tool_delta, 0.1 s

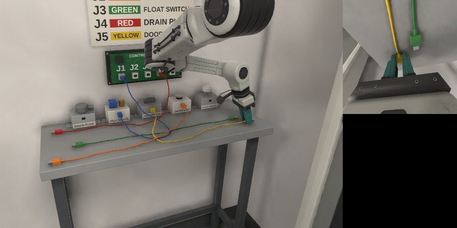R 324 505 1060, 33 94 11, -31 0 95, 17. Base. Camera 1371, 1 42 91, 100 -2 0

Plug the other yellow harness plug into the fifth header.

R499500495500500500483 B500500500
